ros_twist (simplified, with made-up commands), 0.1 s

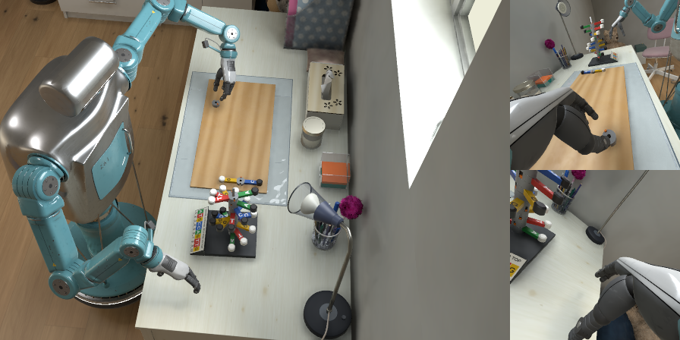R 492 -263 118, 0 0 -100, 100 0 0, 96, tips 15 -12 123, 21 106 124, 4 106 125. L 306 501 72, -28 -32 -90, -75 66 0, 23, tips 15 -21 124, 15 -73 126, 6 -43 74. Base. Camera 877 -816 1630, -17 54 -82, 94 34 3

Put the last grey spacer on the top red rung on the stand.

right_twist: {linear: {x: 0.000, y: 0.000, z: 0.000}, angular: {x: 0.00, y: 0.00, z: 0.00}}
right_gripper: {position: 0.096}
right_thumb: {thumb_x: 0.000, thumb_y: 0.000, thumb_z: 0.000}
right_index: {index_x: 0.000, index_y: 0.000, index_z: 0.000}
right_middle: {middle_x: 0.000, middle_y: 0.000, middle_z: 0.000}
left_twist: {linear: {x: 0.000, y: -0.002, z: -0.026}, angular: {x: 0.00, y: 0.00, z: 0.00}}
left_gripper: {position: 0.022}
left_thumb: {thumb_x: 0.000, thumb_y: 0.000, thumb_z: 0.000}
left_index: {index_x: 0.000, index_y: 0.000, index_z: 0.000}
left_middle: {middle_x: 0.000, middle_y: 0.000, middle_z: 0.000}
cmd_vel: {linear: {x: 0.000, y: 0.000}, angular: {z: 0.00}}
